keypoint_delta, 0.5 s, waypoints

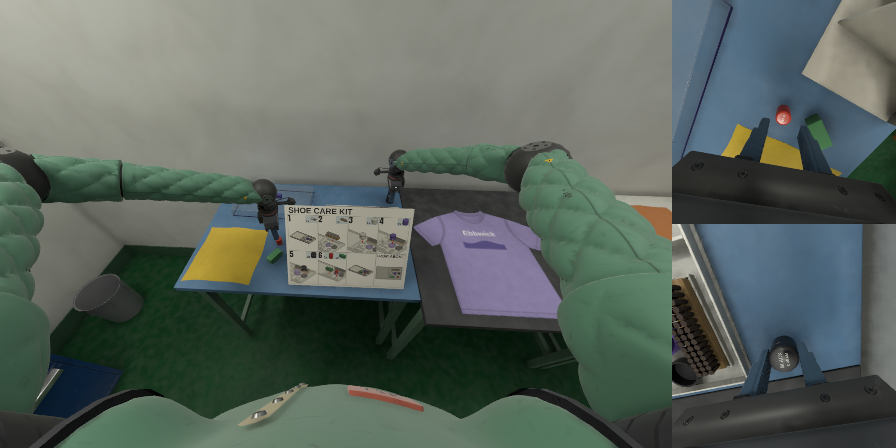R 269 744 829, 0 100 0, 5 0 100, 36. L -239 696 567, 0 100 -1, 21 -1 -98, 40. Base. Head 0 48. Camera 772, 0 75 66, 100 0 0

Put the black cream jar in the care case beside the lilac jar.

R499472494503500536499500464 L500500500 B500500500
